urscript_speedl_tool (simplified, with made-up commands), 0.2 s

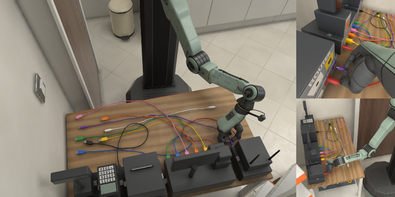R 368 1090 465, 23 90 -37, -97 17 -17, 0, tips 23 43 128, 25 67 131, 8 54 75, -13 52 68. Base. Camera 1108, -1 84 55, 100 2 0

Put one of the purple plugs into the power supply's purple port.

speedl(in_tool([0.009, 0.007, -0.009, -0.06, -0.01, 0.15]), a=5)
rq_move(254)
set_thumb([0.000, 0.000, 0.000])
set_index([0.000, 0.000, 0.000])
set_middle([0.000, 0.000, 0.000])
set_ring([0.000, 0.000, 0.000])
set_base([0.000, 0.000, 0.00])
